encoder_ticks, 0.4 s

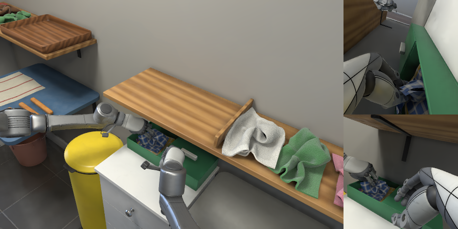R joints 58 59 -86 98 -9 -14 118, 689 -121 893, 15 50 -85, 91 26 32, 24, tips 15 31 134, 25 71 136, 6 71 135, -11 44 72. L joints 43 25 -39 49 -68 26 68, 819 90 813, 66 -14 -74, -18 92 -34, 0, tips 17 -42 135, 26 -54 136, 7 -54 135, -11 -47 60. Torso joints 724. Base. Camera 162 -572 1637, 62 51 -60, 67 -74 7
2705,2717,1069,3168,1950,1890,3391,24,15,31,134,25,71,136,6,71,135,-11,44,72,2540,2330,1600,2611,1273,2348,2819,0,17,-42,135,26,-54,136,7,-54,135,-11,-47,60,724,0,0,2048

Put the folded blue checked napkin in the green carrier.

2705,2717,1069,3168,1950,1890,3391,24,15,30,134,25,71,136,6,71,135,-11,44,72,2592,2375,1505,2623,1198,2345,2939,0,20,-68,125,22,-40,130,6,-43,130,-11,-47,60,723,0,0,2048
